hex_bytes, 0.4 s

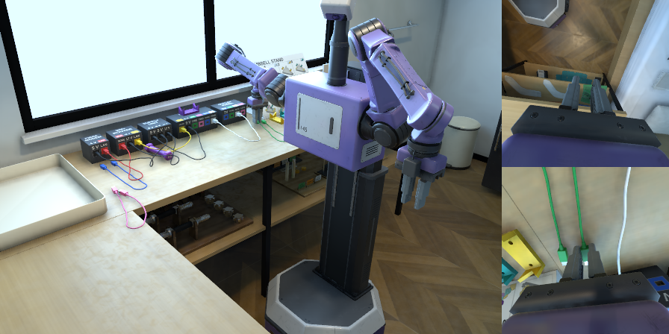R 33 773 2068, -3 100 4, -84 0 -54, 15. L 379 524 879, 0 100 0, 63 0 -77, 24. Base. Camera 801, 0 45 89, 100 0 0

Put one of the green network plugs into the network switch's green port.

7BF8C13D38047FA7E3FFF800800800800800800BF5800800800
